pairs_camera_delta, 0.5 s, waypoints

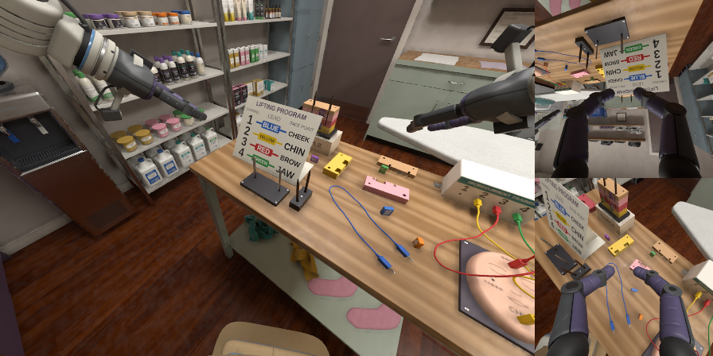R 303 -98 350, -7 2 100, 99 -7 7, 27, tips 0 -22 146, 0 21 147. L -155 -144 395, 56 19 81, -63 -54 56, 27, tips 0 22 146, 0 -21 147. Base. Camera 460, 1 -72 -69

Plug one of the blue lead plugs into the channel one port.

R: position x=+5 y=+2 z=-1 rotation rx=+0.1 ry=-0.3 rz=+0.2 grip=+1 thumb thumb_x=+0 thumb_y=+0 thumb_z=+0 index index_x=+0 index_y=+0 index_z=+0 | L: position x=+5 y=+0 z=-2 rotation rx=+0.0 ry=-0.4 rz=+0.3 grip=+1 index index_x=+0 index_y=-1 index_z=+0
